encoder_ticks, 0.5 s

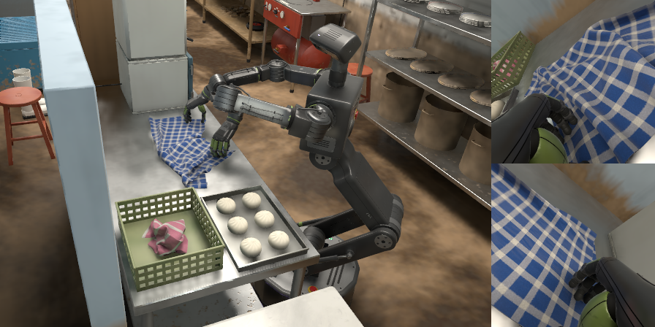R joints 83 19 -93 63 67 -49 26, 662 -70 815, 3 -5 -100, 91 42 1, 49, tips 14 9 124, 21 81 125, 4 67 125, -13 69 121, -28 71 109. L joints 103 15 -120 105 83 -97 158, 432 130 815, -3 2 -100, -32 -95 -1, 49, tips 14 -12 124, 21 -80 125, 4 -71 126, -12 -60 122, -28 -62 110. Torso joints 331. Camera -194 1588 1804, 28 -79 -55, -93 -37 7
2993,2269,991,2766,2815,1494,2346,49,14,9,124,21,81,125,4,67,125,-13,69,121,-28,71,109,3217,2223,684,3238,2996,941,3842,49,14,-12,124,21,-80,125,4,-71,126,-12,-60,122,-28,-62,110,331

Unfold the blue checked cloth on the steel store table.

2989,2270,990,2767,2815,1495,2346,0,17,42,119,21,59,122,4,52,123,-13,59,121,-28,61,109,3213,2222,683,3237,2996,944,3843,8,17,-42,119,21,-64,123,4,-61,123,-12,-66,122,-28,-68,109,330
